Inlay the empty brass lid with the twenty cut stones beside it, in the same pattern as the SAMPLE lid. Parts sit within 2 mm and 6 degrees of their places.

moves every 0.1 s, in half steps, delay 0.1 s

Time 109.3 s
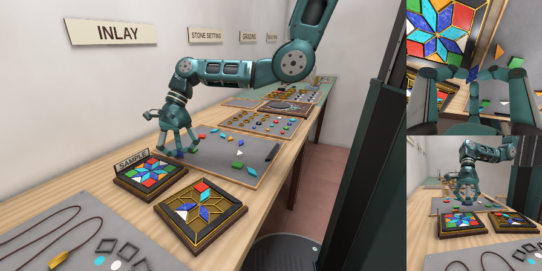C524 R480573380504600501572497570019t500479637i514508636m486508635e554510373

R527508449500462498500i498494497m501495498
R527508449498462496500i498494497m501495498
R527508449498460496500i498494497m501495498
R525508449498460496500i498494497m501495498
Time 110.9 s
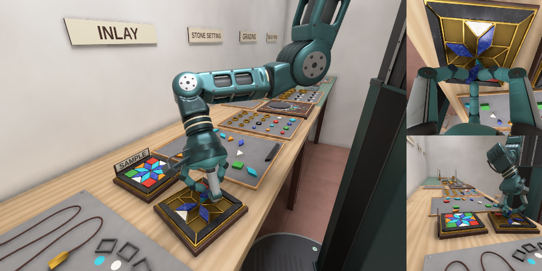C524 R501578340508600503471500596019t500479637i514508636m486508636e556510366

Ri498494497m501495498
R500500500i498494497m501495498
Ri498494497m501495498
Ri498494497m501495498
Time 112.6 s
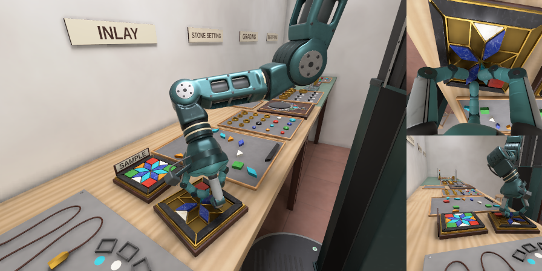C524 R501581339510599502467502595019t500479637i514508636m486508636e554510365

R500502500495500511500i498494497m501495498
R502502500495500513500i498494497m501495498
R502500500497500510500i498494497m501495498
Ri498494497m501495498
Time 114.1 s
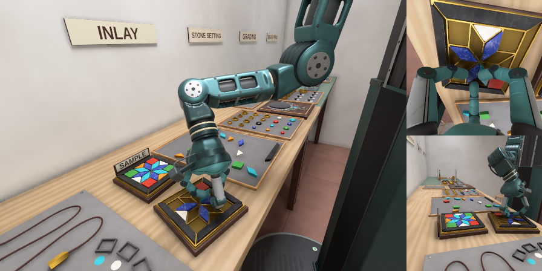C524 R501581339502600499467502594021t500478636i515509636m485509635e558511366

Rt500492500i509505501m491505501
Rt500491500i511506501m489506501
hold
Rt500498500
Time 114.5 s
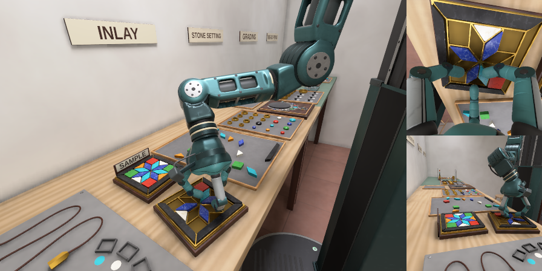C524 R501581339502600499467502594040t500470637i524514636m476514636e558511366

Ri503502500
R500496500
R500488502
R501478506500504500500
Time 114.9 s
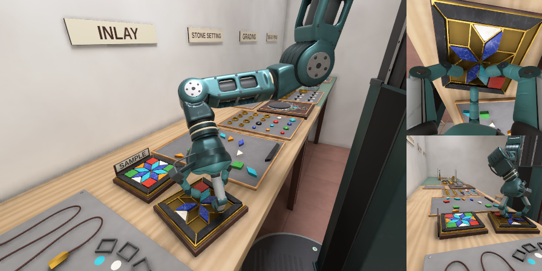C524 R501581339502600499467502594046t500469637i528516636m473515636e558511366

R499472516500510500500
R498474538500524500500i499500500
R494478565502538500500
R493488595502556500500
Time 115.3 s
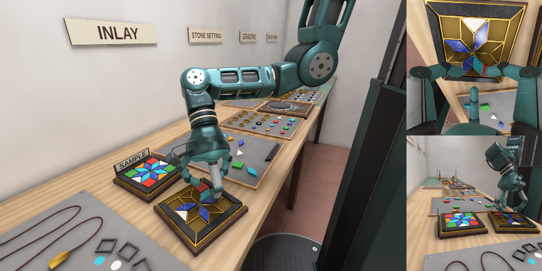C524 R501575344502600498479502598046t500469637i528516636m473515636e561511367

R489494620502572500500
R491500637502584500500
R489500646504588500500
R490500650504588500500
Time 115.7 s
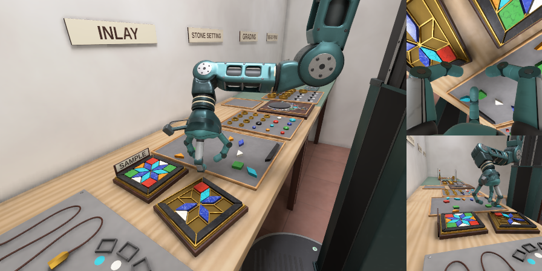C524 R499574370502600498530502595046t500469637i527516636m473515636e566511370

R488500652504588500500
R490500654504586500500
R492500651504582500500
R492500649504576502500
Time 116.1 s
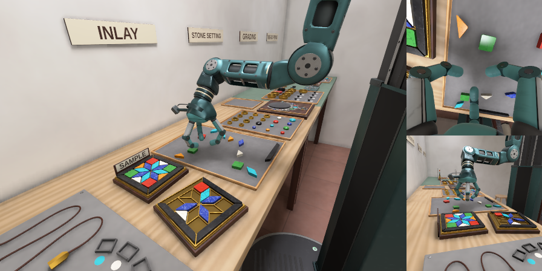C524 R497574400501600498580500560046t500469637i527516636m473515636e565511373

R491502643504570502500
R492508625504558500500
R494518605504548500500
R497526573504532500500
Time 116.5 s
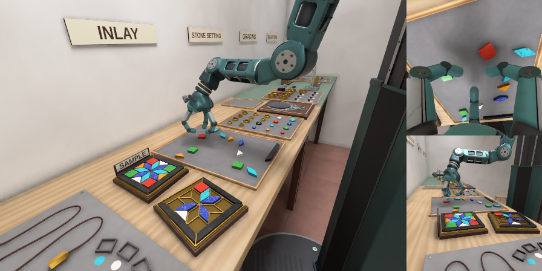C524 R495575428500600499598500518046t500469637i527516636m473515636e558509382

R498528544504520500500
R498524520
R499518506
hold
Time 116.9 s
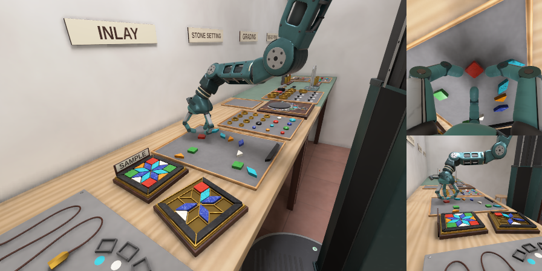C524 R495581436500600500600500506046t500469637i527516636m473515636e555508388

R500502500500500502500
R500500500
R500500500500500500500
hold
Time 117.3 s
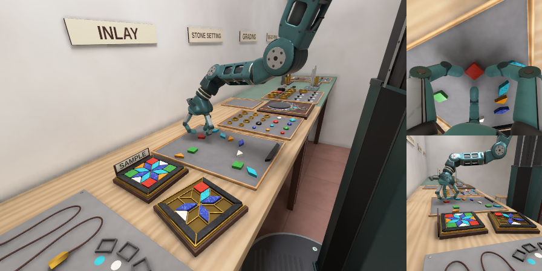C524 R495581436500600500600500506046t500469637i527516636m473515636e555508388

hold
hold
R500512498t500503500i496498500m504498500
R500524498
R500522500t500506500i496498500m504498500
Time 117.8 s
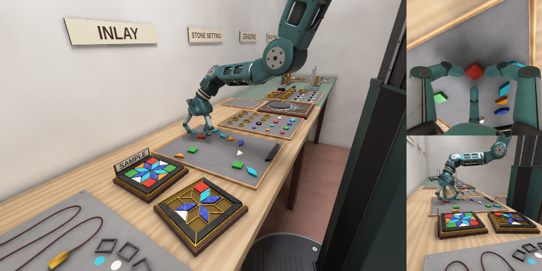C524 R495583436500600500600500506043t500470637i526515636m475515636e554507388

R500512500i496498500m504498500
R500506500t500504500i496498500m504498500
R500502500500498500500t500503500i496498500m504498500
Rt500503500i496498500m504498500
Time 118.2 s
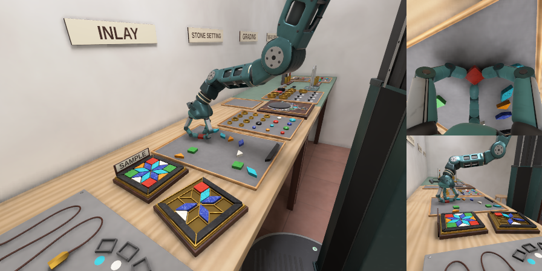C524 R495585436500600500600500506032t500476637i521512636m479512636e554507389

Rt500503500i500500499m500500499
Rt500501499i496498498m503498498
Rt500503496i492496495m507496495
Rt500505495i489494493m510494494
hold
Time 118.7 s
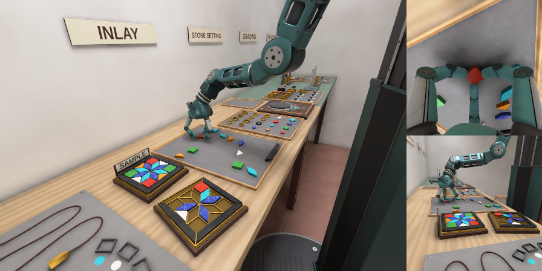C524 R495585436500600500600500507031t500477636i521512637m480512636e554507389

Ri490494494
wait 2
R500498500t500505497
R500496500
R500492500
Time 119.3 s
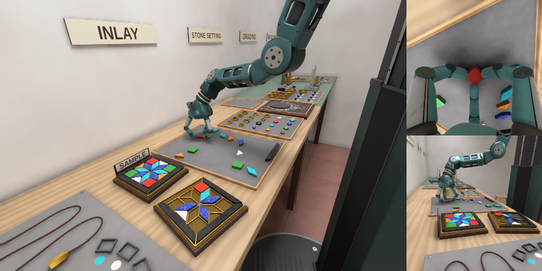C524 R495585436500600500600500507031t500477636i521512637m480512636e554507389

R500488498
R499482492
R500478480500498500500
R500476452500494498500
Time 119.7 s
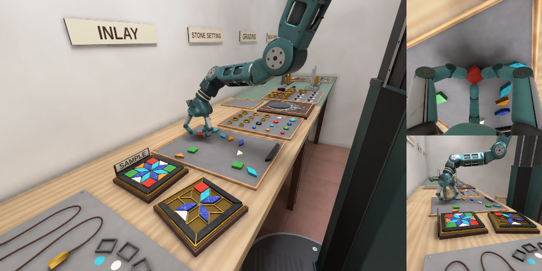C524 R495582435500600500600500507031t500477636i521512637m480512636e554507388

R499474426500488498500
R499474406500484498500
R498476398500482498500
R498480392500480498500
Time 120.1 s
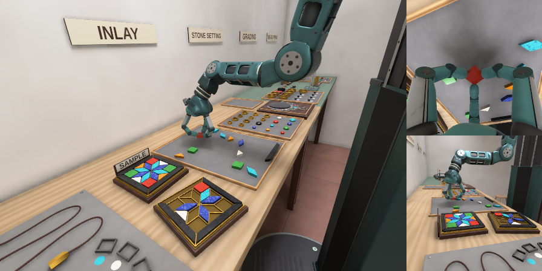C524 R495577419501600501599499515031t500477636i521512637m480512636e560510380

R500486392498478496500
R500494392498476496500
R498500392498474496500
R498502392498472498500
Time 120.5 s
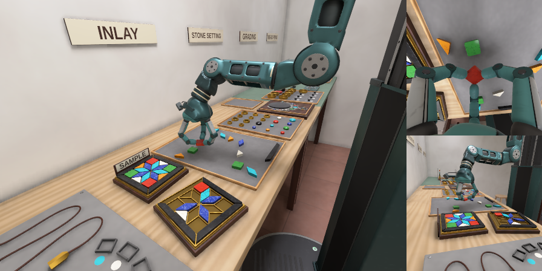C524 R495574397504600501595496531031t500477636i521512637m480512636e567511371

R498504392498470498500
R500506392498468498500
R498508392498470498500
R498508392496470496500
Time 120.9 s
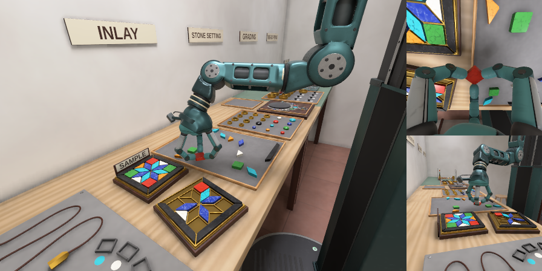C524 R495575374505600502586495551031t500477636i521512637m480512636e571512369

R498508392496470496500
R498508392496468498500
R498506392496470498500
R498504392496472496500
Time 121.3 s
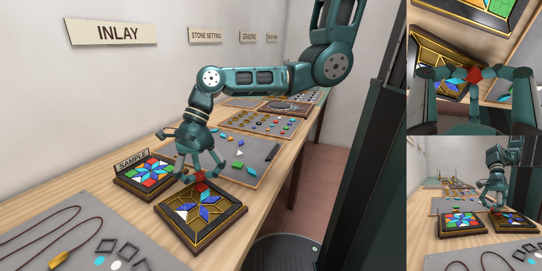C524 R495577352507600502572494569031t500477636i521512637m480512636e570512368

R498502390498472496500
R496502394498474498500t500505498i489494493
R497502404496478498500
R499504426496486498500
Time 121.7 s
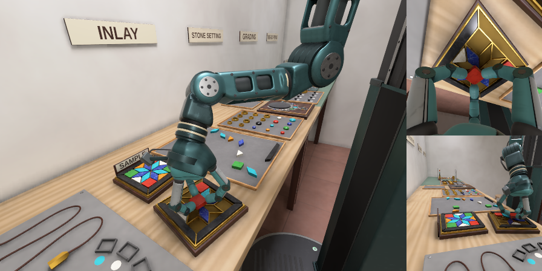C524 R494578330508600502558493581031t500477636i520512636m480512636e563511365

R499504450498490498500
R500502474
hold
R498500500
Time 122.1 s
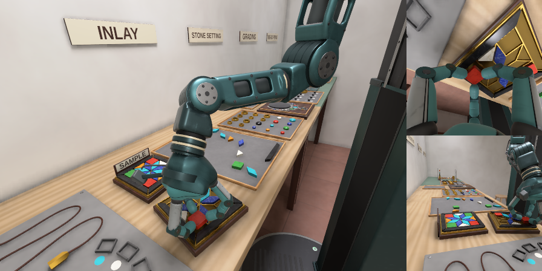C524 R494578321509600502553493585031t500477636i520512636m480512636e558510362

R498500502498500500500
hold
hold
hold
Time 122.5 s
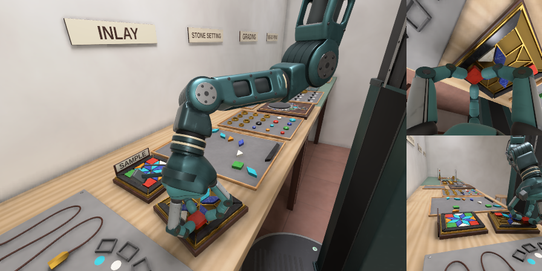C524 R494578321509600501553494585031t500477636i520512636m480512636e558510362

R500508502
R500514502498502500500
R500514502
R500508500
R498504500
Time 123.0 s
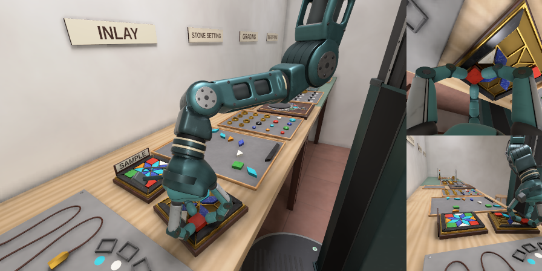C524 R494581321509600500553495584031t500477636i520512636m480512636e558510362

R496500500500500502500
R498500500501500508500
R500502500501498512500
R502502500501498512500
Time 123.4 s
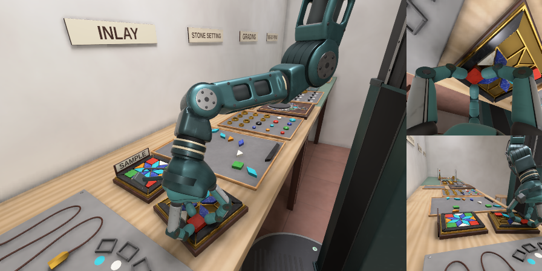C524 R494581321507600500553496584031t500477636i520512636m480512636e558510362

R502500500501500510500
hold
hold
hold
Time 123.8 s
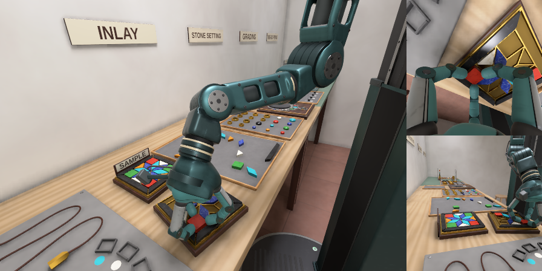C524 R494581321500600501553499585031t500477636i520512636m480512636e562511363

Rt500502499i494497497m505497498
Rt500500499i499500500m501500500
Rt500499500i501500500m499500500
Rt500498500i502501500m498501500
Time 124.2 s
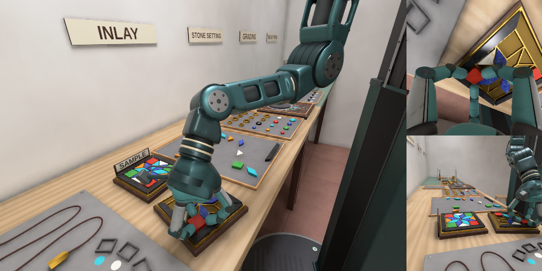C524 R494581321501600501553499585031t500476636i520512637m480512637e562511363

Rt500497500i503502500m497502500
Rt500493500i506503500m494503500
Rm495503500
Ri504502500
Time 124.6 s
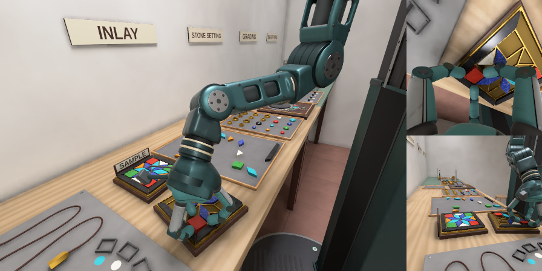C524 R494581321501600501553499585040t500471636i524514637m476514636e562511363

hold
hold
R500498500
R500494500
R502486504500498500500
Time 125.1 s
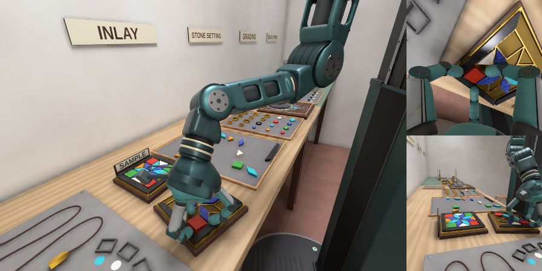C524 R494581321501600501553499585046t500469636i527516637m473515637e562511363

R507478509500496500500
R515476527500492500500
R527478552500484500500
R541484578498476500500
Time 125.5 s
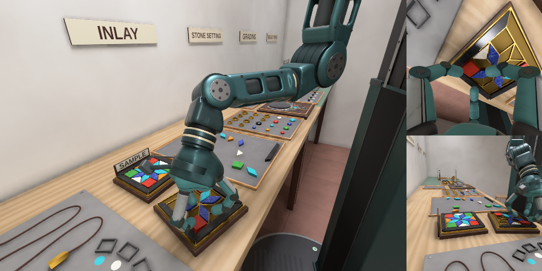C524 R496577325500600501550499587046t500469636i527516637m473515637e564511365

R551492600498472500500
R558498609500472500500
R561502613502474500500
R561502613502480500500
